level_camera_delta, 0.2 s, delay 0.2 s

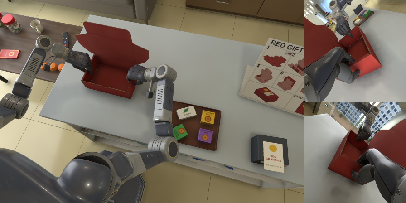R -135 896 488, -26 95 15, -89 -30 34, 0, tips 16 37 122, 16 57 123, 7 47 62, -10 43 56, -22 42 51. L -364 899 555, 22 98 -2, -96 22 20, 0, tips 15 -35 122, 17 -54 123, 7 -47 61, -10 -43 56, -22 -42 51. Base. Camera 952, -4 92 39, 100 4 0

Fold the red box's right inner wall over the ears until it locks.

R498526500493500492501t501516494i502485493m500498502r500500501l500500500 L502516498498501501499t503483495i502513494m500502501r500500501l500500500 B500500500
